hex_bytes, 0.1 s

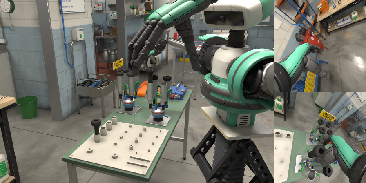R 80 403 1563, 2 100 -1, -64 2 77, 45, tips 15 18 124, 24 76 125, 4 78 125, -10 43 56, -22 42 51. L 52 112 453, 0 100 -1, 99 0 11, 96, tips 15 12 123, 21 -106 124, 4 -106 125, -13 -107 122, -28 -104 102. Base. Camera 780, 0 34 94, 100 1 0

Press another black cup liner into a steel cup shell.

8048018AC800800800AFA7EF8007FF800800800800800800800800800800800800800800800800800800000800800800800800800800800800800800800800800800800800800
